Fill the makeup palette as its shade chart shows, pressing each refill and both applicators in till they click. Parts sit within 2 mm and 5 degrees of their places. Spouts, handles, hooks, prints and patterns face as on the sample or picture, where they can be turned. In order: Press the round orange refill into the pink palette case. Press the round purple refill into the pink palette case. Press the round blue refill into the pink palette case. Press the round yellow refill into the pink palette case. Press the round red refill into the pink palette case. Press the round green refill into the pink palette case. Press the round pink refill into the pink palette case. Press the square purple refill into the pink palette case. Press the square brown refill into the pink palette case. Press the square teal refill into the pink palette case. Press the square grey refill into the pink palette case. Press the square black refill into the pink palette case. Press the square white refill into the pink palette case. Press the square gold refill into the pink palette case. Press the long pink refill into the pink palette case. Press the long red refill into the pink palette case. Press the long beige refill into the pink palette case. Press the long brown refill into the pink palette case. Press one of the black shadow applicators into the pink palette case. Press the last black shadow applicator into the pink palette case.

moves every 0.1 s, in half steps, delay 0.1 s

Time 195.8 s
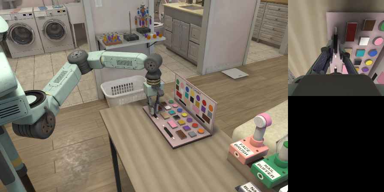C531 R509648466501600500592500539016e422594488

R469476487500500502540
R457488482500500500540
R447474478500500500540
R441452477500500500540
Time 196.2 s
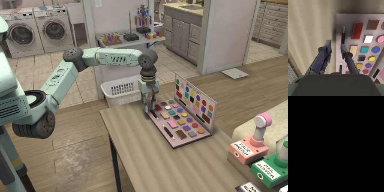C531 R502643463500600500592500539031e417591489

R443440476500500500540
R449444478498500502540
R459454484
R471466487
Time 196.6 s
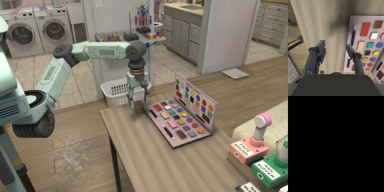C531 R491631458500600500592500539067e407585488

R480476491500500500500
R488486495
hold
hold
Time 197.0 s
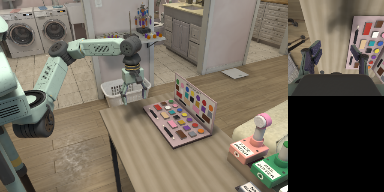C531 R487627456501600500592499539084e403583488

R500500500
hold
hold
hold
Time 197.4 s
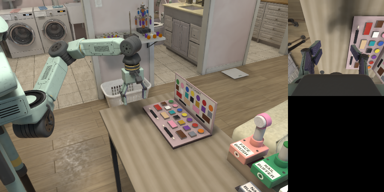C531 R487627456500600500592500539084e403583488

hold
hold
hold
hold
